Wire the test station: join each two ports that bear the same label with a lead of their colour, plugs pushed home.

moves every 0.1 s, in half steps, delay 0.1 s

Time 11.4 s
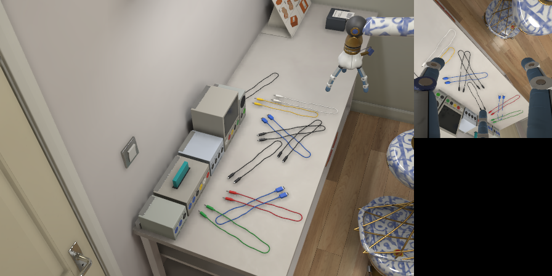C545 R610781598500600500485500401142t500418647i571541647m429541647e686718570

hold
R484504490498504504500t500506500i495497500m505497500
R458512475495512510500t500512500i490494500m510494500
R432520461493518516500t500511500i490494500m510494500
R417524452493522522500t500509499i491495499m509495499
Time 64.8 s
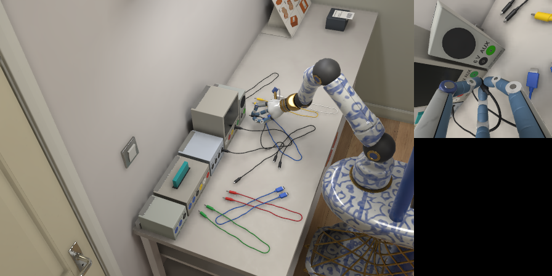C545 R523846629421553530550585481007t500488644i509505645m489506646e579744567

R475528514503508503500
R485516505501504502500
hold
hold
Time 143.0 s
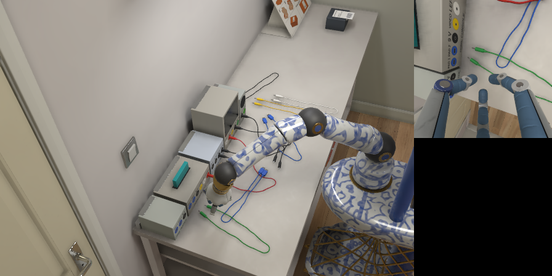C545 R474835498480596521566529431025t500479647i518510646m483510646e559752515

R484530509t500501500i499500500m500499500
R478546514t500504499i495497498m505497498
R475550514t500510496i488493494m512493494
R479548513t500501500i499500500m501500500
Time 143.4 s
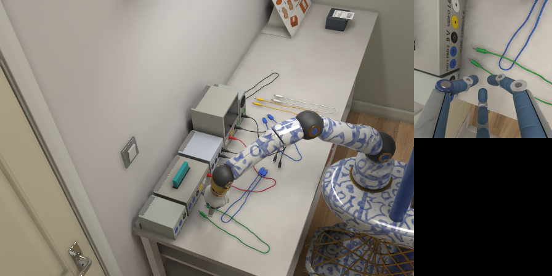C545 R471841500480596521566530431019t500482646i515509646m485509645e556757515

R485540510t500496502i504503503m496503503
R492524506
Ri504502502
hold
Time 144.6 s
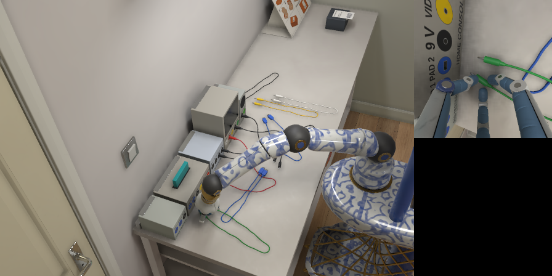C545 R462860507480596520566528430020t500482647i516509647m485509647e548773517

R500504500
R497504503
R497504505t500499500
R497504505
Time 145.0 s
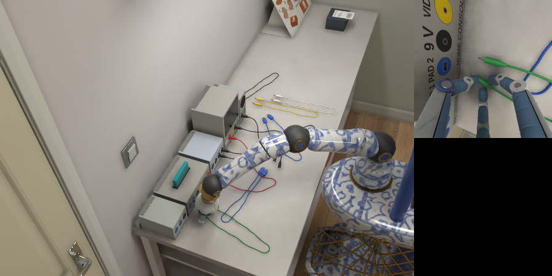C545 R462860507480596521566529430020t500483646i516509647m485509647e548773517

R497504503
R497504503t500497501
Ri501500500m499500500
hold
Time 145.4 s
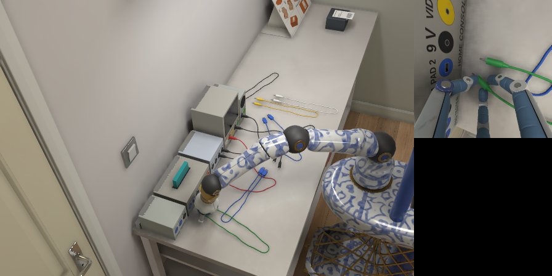C545 R461860508480596520566529430020t500482646i515509647m485509647e547774517

Rt500498501
Ri498499500m502498500
R500504503503500503500i496498500m504497500
R498506504508500506500t500499500
R498506501509500508500i496498500m504498500
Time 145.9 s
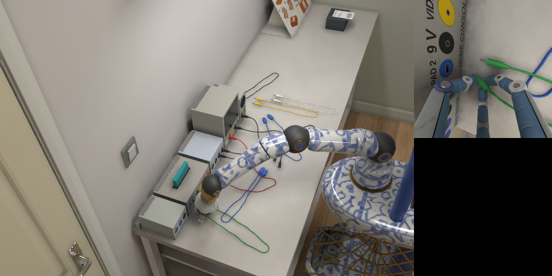C545 R461861508478595522565531431017t500480647i513508646m487507646e547773517

R498506501511500509500t500501500i499500500m501500500
R498506504511500509500t500505499i496498498m504498498
R500506503508500506500t500508497i492496495m508496495
R500502503504500505500t500508496i490495494m510495494
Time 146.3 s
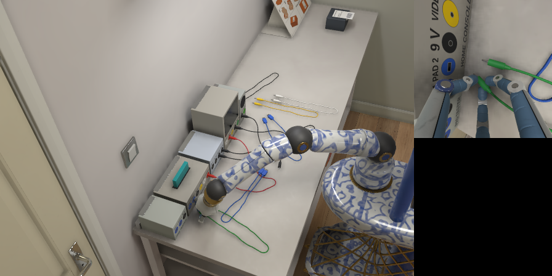C545 R461861508473592529563540433013t500482646i512506646m488506646e549771514

R500498503t500507497i491496495
R500496500t500505498m510496495
Ri490496495
hold
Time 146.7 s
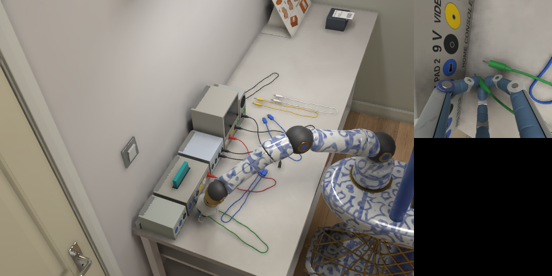C545 R461860509471591530563541434011t500485645i511505645m489505645e549770513

hold
R500490500t500508497i485494492m515494492
R500480500t500510495i483493490m518493489
R503470503498500501500i482493490
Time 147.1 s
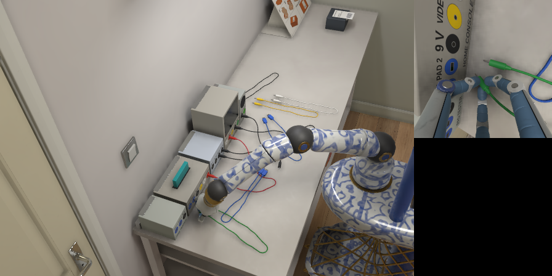C545 R461859508471591530563541434009t500486644i511505645m489505645e550770513

R510462505498498504500t500507496i482493489m519493489
R523452512495492512500t500506497
R541442520491488521500m519494489
R564440529488486526500i481493489
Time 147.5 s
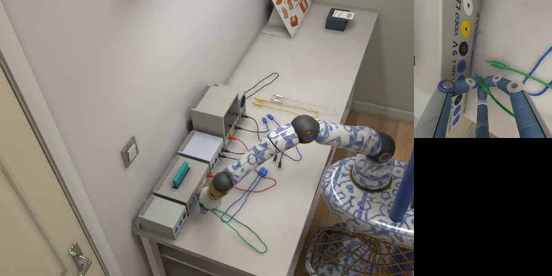C545 R464850510464590526562544435008t500487644i511505645m490504645e554760515

R582448535486484527500i481494489
R592458543488484526500m519495489
R594466546490484525500m520495489
R583478545490486519500
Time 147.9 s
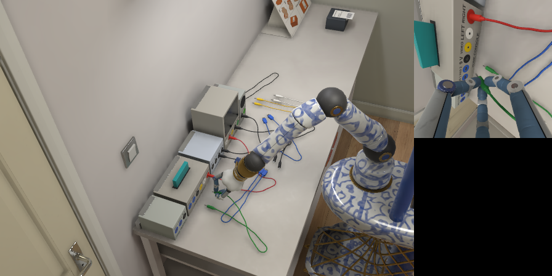C545 R480839518443581513559551438008t500487644i511505645m490505645e574736519

R568484542492488512500i480494489e560476441
R557484549495490512500t500505498m520495488e543486458
R555484571496492517500i480494488e530488485
R554484588496492520500m521495488e515490511
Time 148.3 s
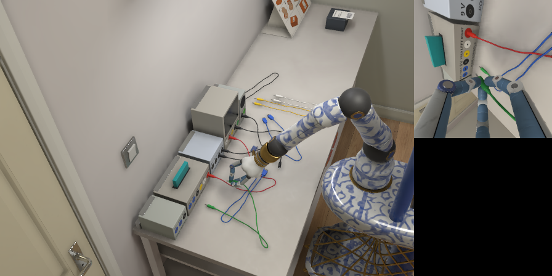C545 R495834527433574502559555441008t500488644i511506645m490505645e589728508

R545490599497490518500e493498529
R534496605499490517500i480495488
R527500609497492515500t500504498
R522500610499494514500m520496488
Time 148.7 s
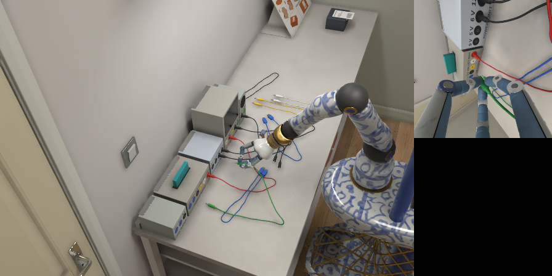C545 R504832549424564495555561443008t500488644i511506645m490505645e588728513

R520500609500496513500
R520502607502498512500
R521506605503500510500t500503499e447536555
R523508607504500507500m521496488e448542560
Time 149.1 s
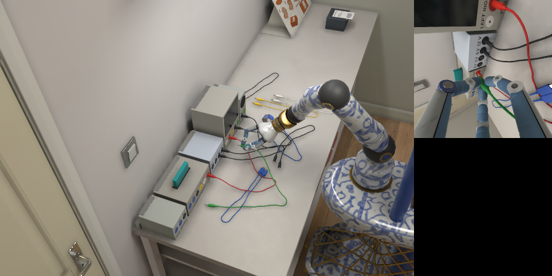C545 R509832572418557494551567445008t500488644i511506645m490505645e577733525

R523514607504502507500i480495488
R524520605505506506500
R526526601507508505500t500503499
R528532597508508503500i480496488
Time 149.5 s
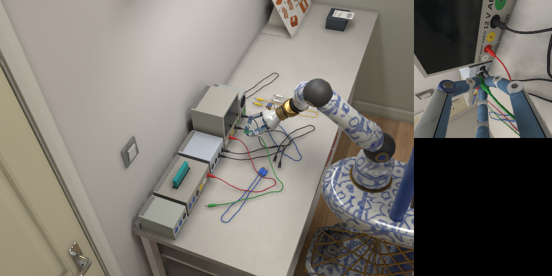C545 R514836595415553497546571447008t500487644i511506645m490505645e567742539

R524542596510510502500t500502499
R517548591508512501500m521497488e473560555
R503548574507514499500
R489546554507512499500
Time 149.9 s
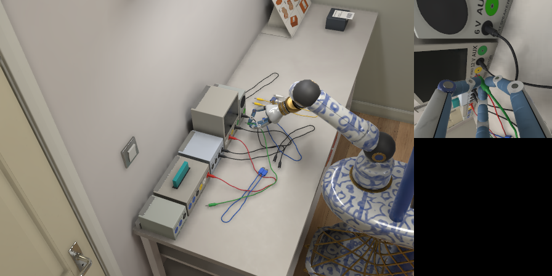C545 R519845616415552506542574448008t500487644i511506645m490506645e561754553

R480538532506508500500i479496488
R480528517503506500500t500501500
R485514505t500509495i483490489m517490489
hold
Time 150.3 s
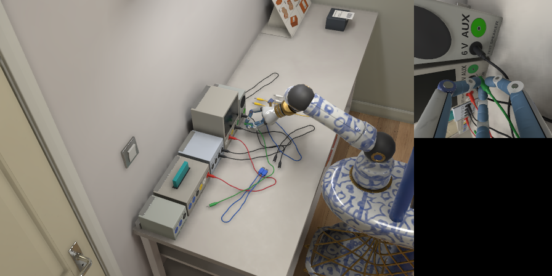C545 R515853622415552512539576448008t500487644i511506645m490506645e558762558

Ri483490490
hold
R498500501
R493498504500492497500
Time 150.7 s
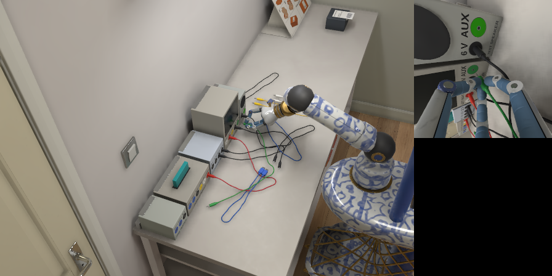C545 R515853622416552512539576448007t500488643i511505645m489504645e558763557

R490498506500486497500
R491498505500488497500
R491500505500492497500
R490498503
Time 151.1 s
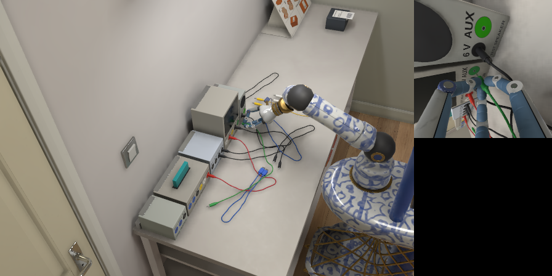C545 R513852623416554506545575451007t500488643i511505645m489503645e558764559

R491500505
R491498505
R491500505
R494500502
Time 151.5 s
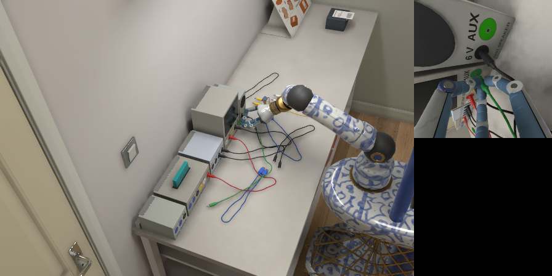C545 R511852624416554505545575451007t500488643i511505645m489503645e558765560

hold
hold
R493500501500502500500t500511495i480489487m521491487
R487500503t500515492i475486482m526488482
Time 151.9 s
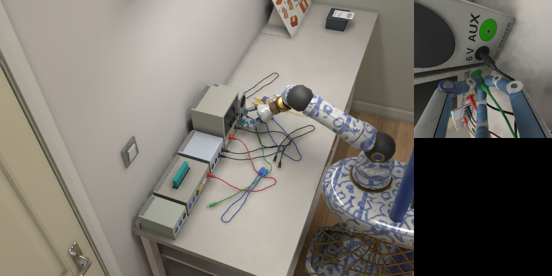C545 R511852624416554505545575451007t500489643i511505645m489504645e558765560

R485500505500502500500t500515491i474486480m526487480
R484500506i474485480m527486480
R482502507
R482504507t500514492
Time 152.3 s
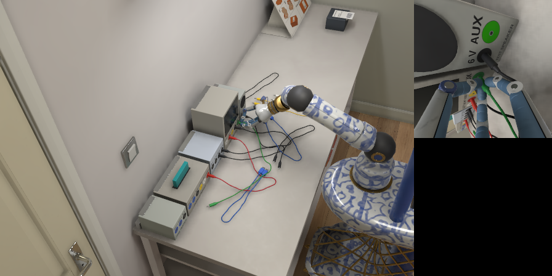C545 R509852625416555506545574451006t500491642i510507645m489504645e557765559

hold
hold
R494502502t500511494i476482481m527488481
R498500501t500506497i483486487m520492487
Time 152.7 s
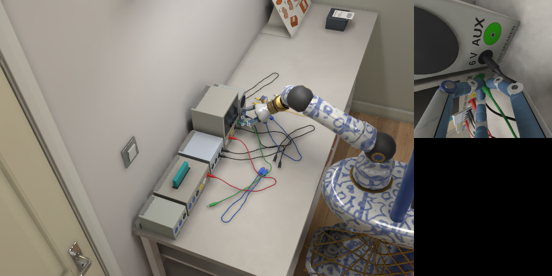C545 R508852626416554506545575451005t500492641i508509645m488502645e557765560

R498500501t500496502i497495497m506501497
R498500501501500502500t500489504i508501501m495507501
R502502499510504505500t500488505i510502502m493508502
R508504494519506510500t500490504i510501502m493509502
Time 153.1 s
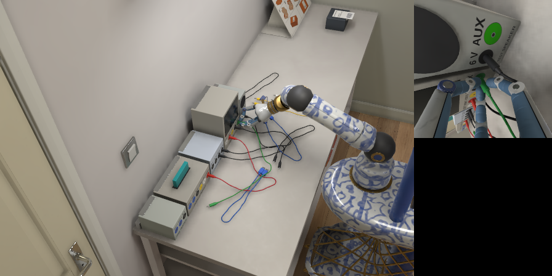C545 R508852626416553507544576451014t500485645i511510645m486504645e557765560

R511502491524508513500t500496501i508501501m497506501
R511504491526510515500t500499500i506501501
R511506491529510515500
R512506490531510515500t500501500m501502501
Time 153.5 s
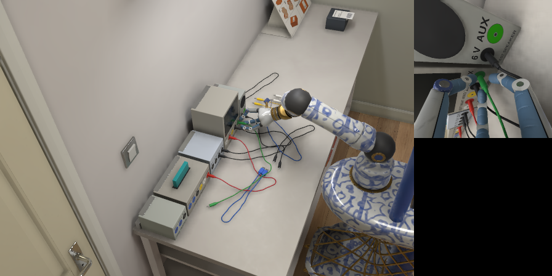C545 R510852624412542522533587464027t500479647i520510647m481509646e555766556

R512506490531510515500m501504501
R511506491529510515500i500502500
R511506491530510514500i499502500
R511506491529510512500i498501500m500505501
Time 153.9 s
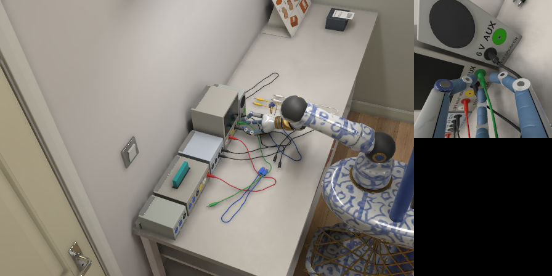C545 R513852623411526536521596482026t500480647i521510647m483508646e552771553

R506504495519506510500m500505501
Ri498500500
Rm499504500
hold
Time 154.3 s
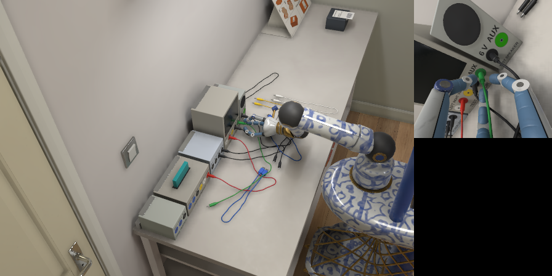C545 R514853622411517542516598493025t500480647i518511647m484511647e549776551

Rt500503500i497498500m502499500
Rt500505500i496497500m503497500
R500500497t500505500i496497500m503497500
Rt500505500i495497500m504496500
Rt500505500i495497500m504497500
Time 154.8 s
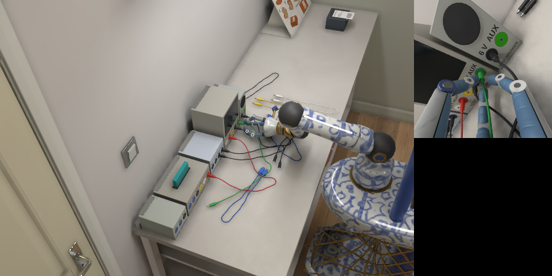C545 R514853622411517542516598493017t500484647i515508647m486509647e549777551

Rt500505500i495497500m504497500
Rt500501499i498499499m501499499
Rt500505497i493496496m507496496
R498498501t500511494i486492491m513492492
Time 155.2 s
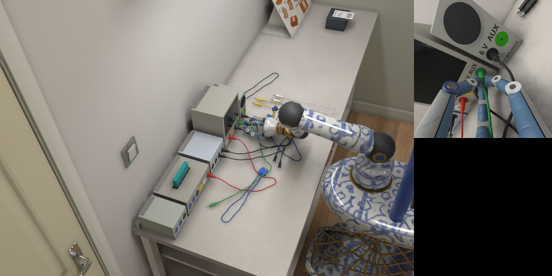C545 R514853622411517542516599493007t500489647i510506647m490506646e549776551

R494498502t500509496i489493493m510494494
R490498503t500507497i491495495m507496496
R485498507t500508497i489493494m509494495
R481500508t500509496i487492493m511493494
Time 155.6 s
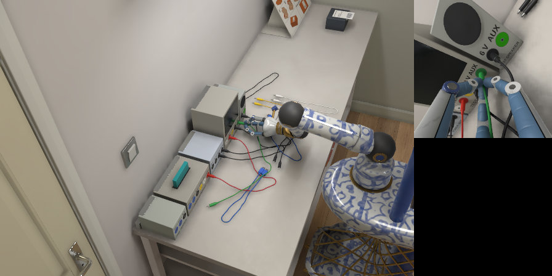C545 R513852622411517542516598493002t500491645i508505645m493505644e549776551

R478500508t500511495i485491491m513492492
R475500508500500500500t500512493i484490489m515490490
R472500511t500513493i482488488m517489489
R471502512
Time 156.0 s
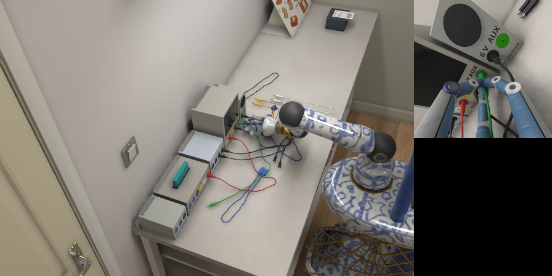C545 R513852623411518542516598493001t500492645i508506645m493505644e549776551

R477500509
Ri482488488
hold
hold
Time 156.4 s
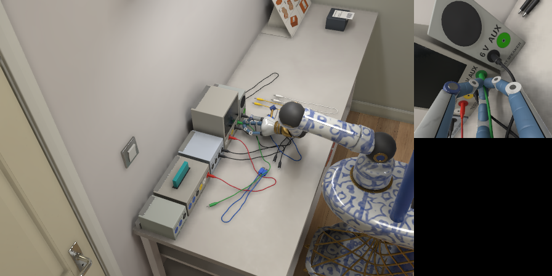C545 R512852623411518542516598492001t500493644i507506645m493506644e549776551

R488500505t500510495i484489490m514490491
R497500503t500501498i494495496m505496496
R497500503t500491502i506501501m494502501
R497498503500500497500t500487502i510504502m490505502
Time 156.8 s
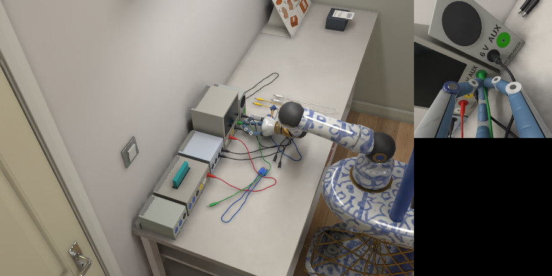C545 R512853623411518542516598493002t500492644i508506645m492505644e549776551

R501498502495500488500t500487502i511505502m489506503
R507496496490500479500t500494501m490505502
R509486492488500474500i503502500m492504501
R510478494487500472500m494503501
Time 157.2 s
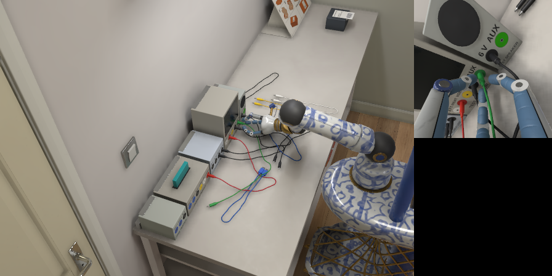C545 R513852623413529541526596488025t500479647i518510647m483510646e550772549

R510474494487500472500
R510472494487500472500m498501501
R509472495487500472500m503499500
R507472496488500471500m504498499
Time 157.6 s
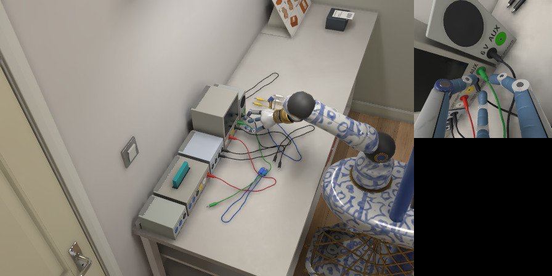C545 R515847621422550537545587479029t500479647i518511646m478512647e556758543

R507472496487500469500m504498499
R507472496488500474500
R504482499491500484500
hold
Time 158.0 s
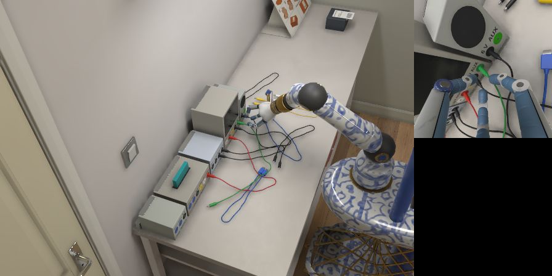C545 R517842620433567532561574472026t500479647i518511646m482510647e564747540

R500500500
hold
R502498496t500502500i498499500m502499500
R510486481502498499500t500506498i495497498m506497498
R516472463500496497500t500502500i499499500m501499500
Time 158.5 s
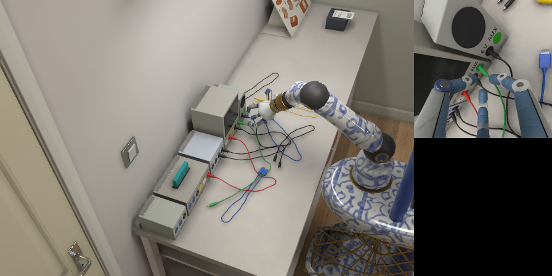C545 R517842620434568531562573471025t500480647i518511646m482510646e565745539

R505474438498488494500i500500501e533462464
R488484415495480488500e532466460
R472494406495478485500t500499500e529472460
R465496404495478485500e526478462
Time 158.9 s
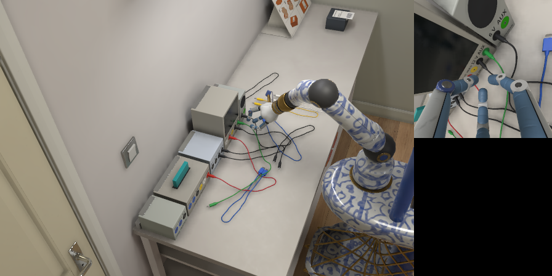C545 R518837607435572525568569476021t500482647i517510647m484509646e571738532

R461498405495476485500e520484465
R458498404495476485500e514490467
R456498406495476485500e508496467
R456500409497476484500e503502463
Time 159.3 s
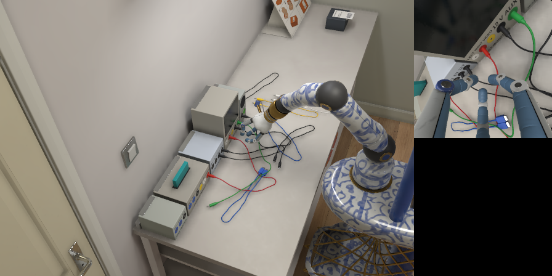C545 R510837586440579512578561486022t500481647i517510647m484509646e576734524

R453500408498476486500e497508463
R453500408498476486500e492512460
R455500407498478486500e488516458
R455502407501478486500e485522455
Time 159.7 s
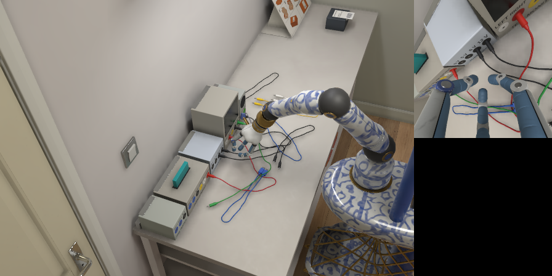C545 R500837566449586501586551500022t500481647i517510647m484509646e576735516

R455506407501476486500e481528456
R455510407501476486500
R456516409501478486500
R458522410502478487500
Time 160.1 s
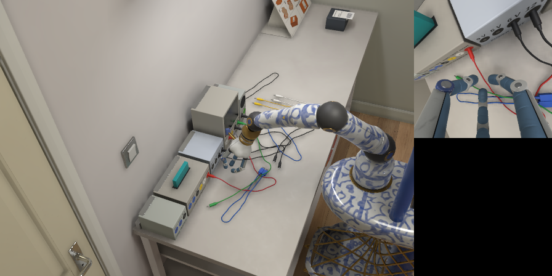C545 R490839545459591494590541516022t500481647i517510647m484509646e572741506

R461528415502478487500
R466532426502480487500
R472536448502486493500
R478534468500492497500
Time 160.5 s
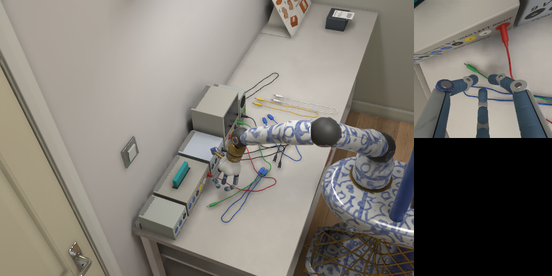C545 R482845527470595490590531531022t500481647i517510647m484509646e566750499

R491520487
R497506497500498500500
hold
hold
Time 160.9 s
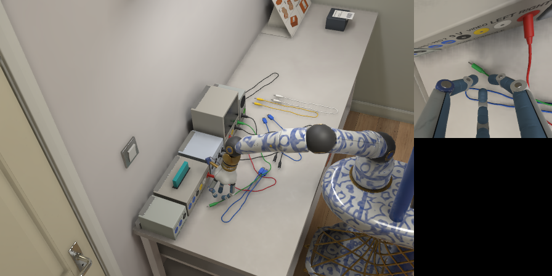C545 R479850522472596490589529535022t500481647i517510647m484509646e563755497

hold
hold
hold
R500498500
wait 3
R482520494
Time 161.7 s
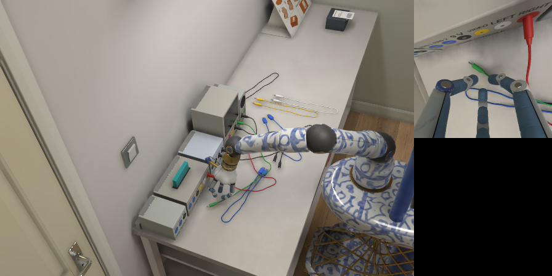C545 R479849523472596490589530535022t500481647i517510647m484509646e563755497

R468542488500500497500
R470546489
R479538491
R492526497
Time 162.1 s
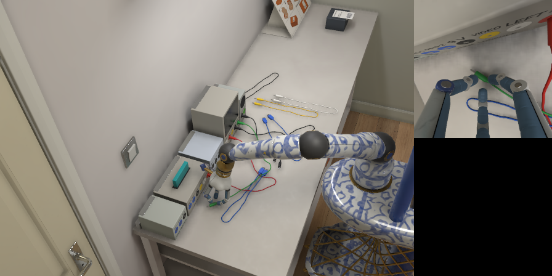C545 R473857520474596490589528535022t500481647i517510647m484509646e558762498

R497518500
hold
R499504498
R496504498
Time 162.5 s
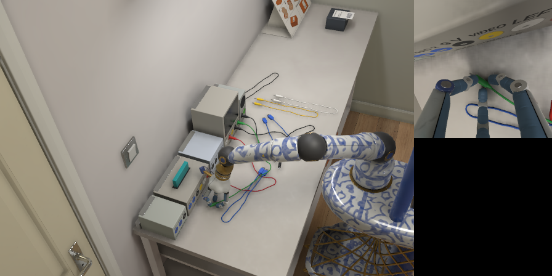C545 R473860520473596490589528535021t500482646i516510647m484509646e557764498

R495502497
R495502497t500499501i500499500
R495504497
hold
